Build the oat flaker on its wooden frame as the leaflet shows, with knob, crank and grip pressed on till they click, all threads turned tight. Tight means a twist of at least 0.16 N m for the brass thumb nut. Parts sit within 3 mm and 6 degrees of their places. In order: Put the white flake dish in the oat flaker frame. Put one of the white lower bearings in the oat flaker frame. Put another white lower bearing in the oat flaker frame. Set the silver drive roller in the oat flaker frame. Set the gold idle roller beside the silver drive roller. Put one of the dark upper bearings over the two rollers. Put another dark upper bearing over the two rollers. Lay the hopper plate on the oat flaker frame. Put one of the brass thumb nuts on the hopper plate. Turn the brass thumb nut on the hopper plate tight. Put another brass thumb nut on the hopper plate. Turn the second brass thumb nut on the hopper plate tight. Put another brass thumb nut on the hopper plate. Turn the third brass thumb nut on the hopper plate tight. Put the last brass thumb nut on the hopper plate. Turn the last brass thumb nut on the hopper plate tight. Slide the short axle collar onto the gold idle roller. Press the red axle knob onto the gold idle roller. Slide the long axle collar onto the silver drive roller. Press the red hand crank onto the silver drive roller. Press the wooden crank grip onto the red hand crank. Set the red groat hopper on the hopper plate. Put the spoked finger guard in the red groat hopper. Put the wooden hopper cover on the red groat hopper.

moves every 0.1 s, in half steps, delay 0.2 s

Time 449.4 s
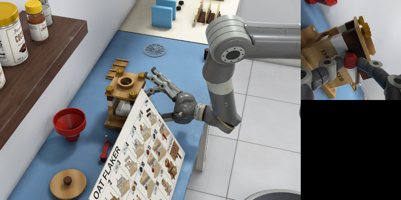C543 R495749521408505539512409540019t500476675i530595676m500518677r470601674e547651470

R502498499
R508500497m500469486
hold
hold
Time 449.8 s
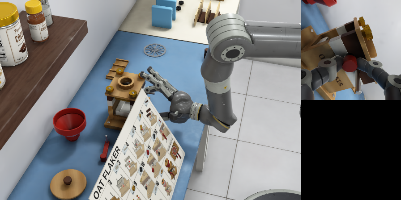C543 R493749522408505539512409540018t500477674i530595676m500517676r470601674e547651470

R502500499499500498500
hold
hold
R508498497
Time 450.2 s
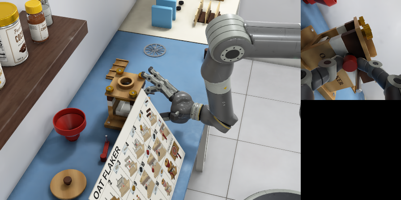C543 R493749522408505540512409540018t500477674i530595676m500517676r470601674e547650470

R514498496
hold
hold
R504500500
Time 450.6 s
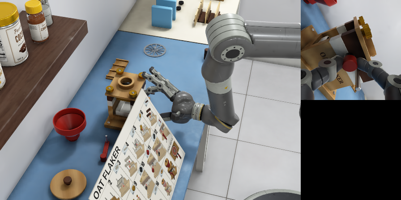C543 R494749521408505539512409540018t500476675i530595676m500517677r470601674e547650470

R498500501
R494500502
R492500503
hold
